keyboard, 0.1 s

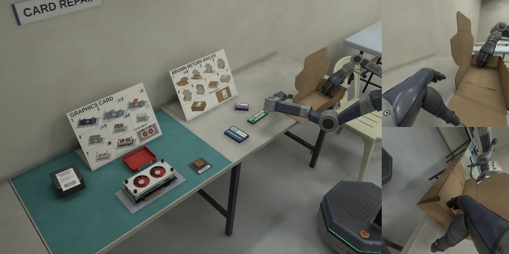R 884 1164 1794, -13 95 30, -77 9 -63, 96, tips 15 -12 123, 21 96 126, 4 106 125, -13 107 122, -28 104 102. L 552 1129 1599, 61 75 26, 0 33 -94, 96, tips 14 13 123, 21 -101 126, 4 -106 126, -13 -107 122, -28 -104 102. Base. Camera 1988, 0 63 78, 100 0 0

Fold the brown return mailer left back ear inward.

L> d1 f1 s2 k4 j4
